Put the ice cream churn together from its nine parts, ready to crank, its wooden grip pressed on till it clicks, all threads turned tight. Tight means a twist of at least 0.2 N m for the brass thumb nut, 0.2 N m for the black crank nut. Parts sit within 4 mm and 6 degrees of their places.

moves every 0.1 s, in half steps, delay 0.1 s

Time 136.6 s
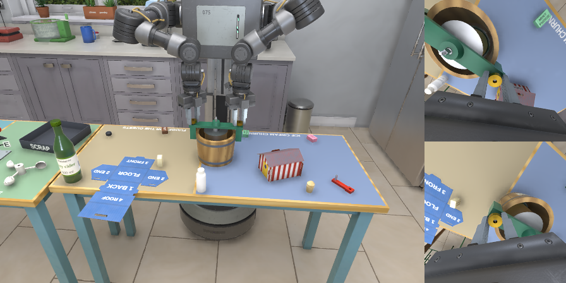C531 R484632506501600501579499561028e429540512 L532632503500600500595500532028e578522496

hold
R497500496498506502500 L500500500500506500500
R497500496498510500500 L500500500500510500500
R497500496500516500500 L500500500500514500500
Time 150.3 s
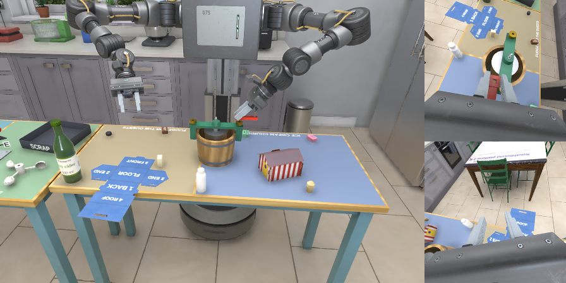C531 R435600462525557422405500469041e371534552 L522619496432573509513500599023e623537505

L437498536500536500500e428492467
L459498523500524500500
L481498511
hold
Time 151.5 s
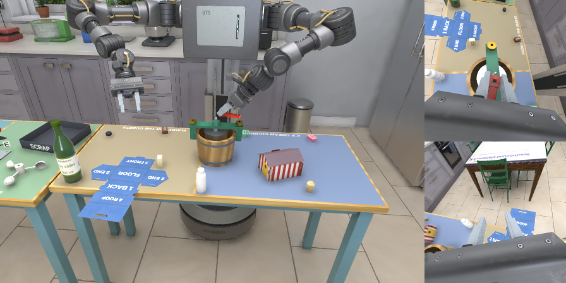C531 R435600462525557422405500469041e371534552 L509619503435573522532500595023e609537499

L471508511
L483512507
L492516503
L498518502
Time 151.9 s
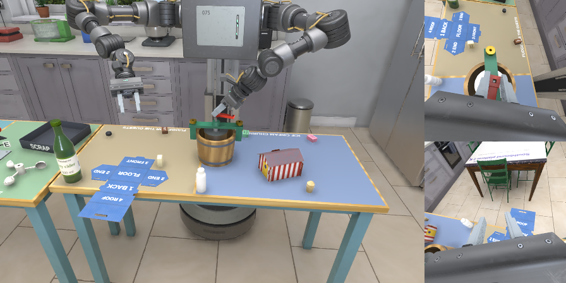C531 R435600462525557422405500469041e371534552 L506622504435573522532500595023e606539498

L502518502
L502518502
L500516500
L500514500
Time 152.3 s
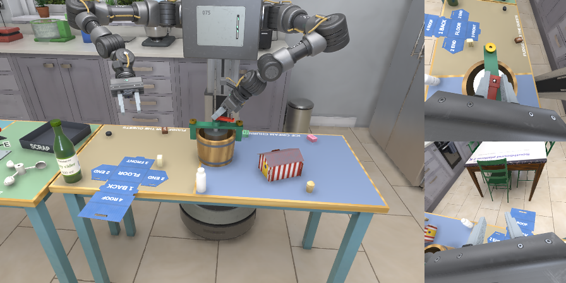C531 R435600462525557422405500469041e371534552 L506625504435573522532500595023e605542498

L500510500
L500508500
hold
hold
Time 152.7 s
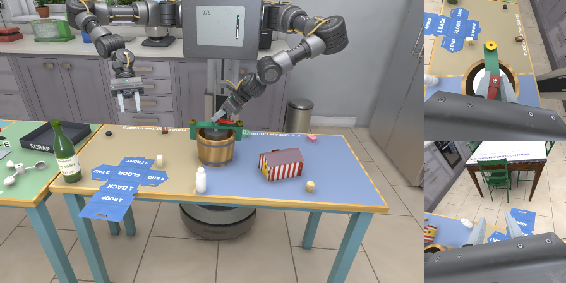C531 R435600462525557422405500469041e371534552 L506627504435573522532500595023e605543498

hold
L500500500500500500512
hold
hold
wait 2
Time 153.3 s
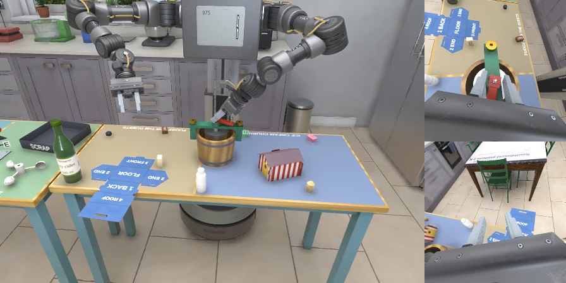C531 R435600462525557422405500469041e371534552 L506627504435573522532500595035e605543498

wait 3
R494504511505502495506 L504490499
R485512523511508490500e492494513 L510480498
R470524543519518481500e482496529 L517464495501498504500
R459536561528528473500e476500540 L527454494502494510495
R447548577535536466500e471506549 L543450489503486522500
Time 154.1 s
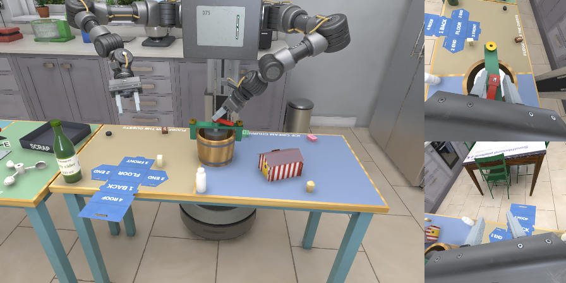C531 R431604468524562426403511478047e368534557 L508622503434572521531500595035e610540499

R442552584539542466500 L555456487505478532500
R441554588539546466500 L569468485507470543500
R443552588539548468500 L574476482508466551500
R441556588540550469500e477522558 L568490483507468547500e604564583
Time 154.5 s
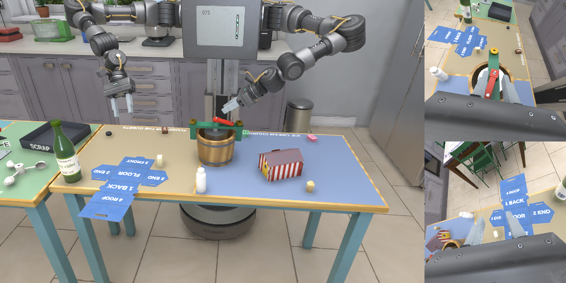C531 R418616487520576439409538518047e362536568 L521613500414550509511502599030e635549513

R439554587538552474500 L553496488506474538500e569552566
R437558587537552476500 L527500492503484520500
R435560587537554476500 L510502496501494508500
R437560587537556478500 L500500498
